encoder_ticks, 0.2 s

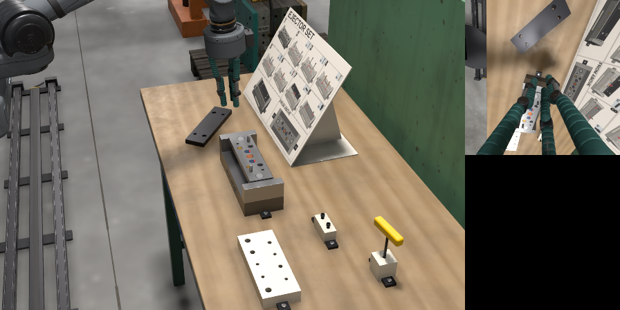R joints -8 -11 61 69 -17 54 38, 678 169 153, 6 -1 -100, 53 85 2, 23. Torso joints 938. Base. Camera 333 -1244 966, 20 80 -56, 97 -25 -2
1960,1921,2747,2835,1856,2662,2482,23,938,0,0,2048

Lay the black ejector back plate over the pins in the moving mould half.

1952,1906,2757,2815,1850,2679,2404,63,938,0,0,2048
